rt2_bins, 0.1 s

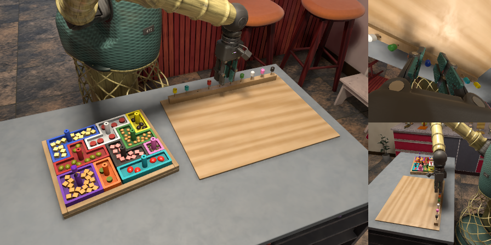R 595 18 91, -4 0 -100, -25 -97 1, 32. Base. Camera 1127 -778 748, -49 53 -69, 73 69 2

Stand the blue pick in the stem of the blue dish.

0 128 129 122 129 126 128 182 128 128 128
